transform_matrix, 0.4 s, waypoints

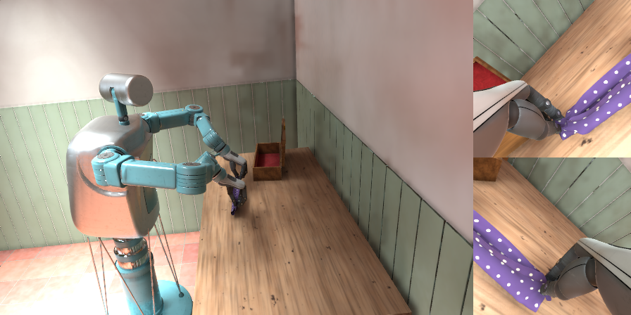R 500 -70 63, 0 0 -100, 100 -8 0, 0, tips 13 37 126, 18 51 125, 5 50 126. L 517 153 63, 0 0 -100, -100 8 0, 0, tips 13 -44 124, 26 -48 125, 4 -49 125. Base. Camera 512 -1332 796, 0 92 -39, 100 -4 -9
right matrix: 0.076 0.997 0.001 0.500 0.997 -0.076 0.001 -0.070 0.001 0.001 -1.000 0.063; gripper: 0.000; thumb: 0.013 0.037 0.126; index: 0.018 0.051 0.125; middle: 0.005 0.050 0.126
left matrix: -0.077 -0.997 -0.002 0.517 -0.997 0.077 0.002 0.153 -0.001 0.002 -1.000 0.063; gripper: 0.000; thumb: 0.013 -0.044 0.124; index: 0.026 -0.048 0.125; middle: 0.004 -0.049 0.125
base: 0.000 0.000 0.000

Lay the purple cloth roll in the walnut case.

right matrix: 0.076 0.997 0.001 0.499 0.997 -0.076 0.001 -0.076 0.001 0.001 -1.000 0.063; thumb: 0.017 0.060 0.117; index: 0.019 0.036 0.120; middle: 0.005 0.044 0.123
left matrix: -0.077 -0.997 -0.002 0.516 -0.997 0.077 0.002 0.147 -0.002 0.002 -1.000 0.064; thumb: 0.017 -0.060 0.117; index: 0.020 -0.037 0.120; middle: 0.004 -0.044 0.123
base: 0.001 0.004 0.000
